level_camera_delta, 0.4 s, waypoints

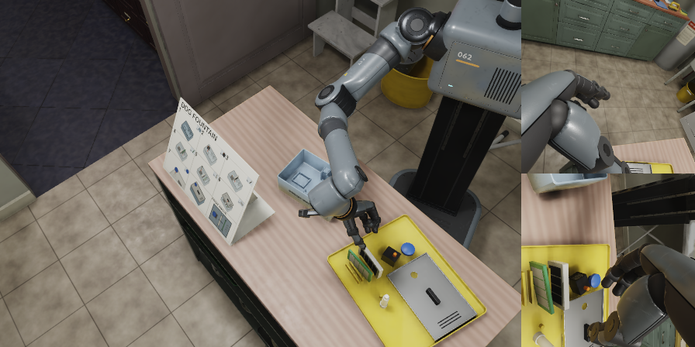R 181 1098 535, 36 79 -50, 47 31 83, 48, tips 17 15 123, 26 79 124, 6 79 124, -13 40 67. L 637 889 483, -74 57 -37, -61 -32 73, 96, tips 17 13 122, 29 -106 123, 6 -107 125, -18 -107 121. Camera 1285, -7 82 56, 100 9 0

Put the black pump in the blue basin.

R584619514539525496501t500500500i500500500m500501500r500500501 L500500500500500500500
